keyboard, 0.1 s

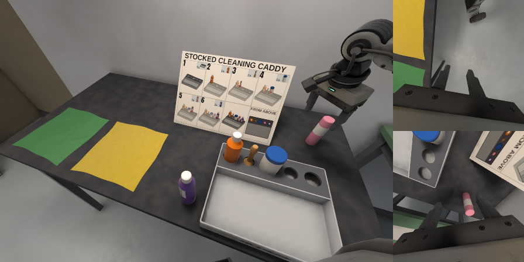R 367 313 349, 18 98 6, -36 1 93, 78. L -422 289 94, 0 100 0, -32 0 -95, 40. Base. Camera 513, 0 73 68, 100 0 0

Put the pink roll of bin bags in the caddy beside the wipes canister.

R> d20 f4 w12
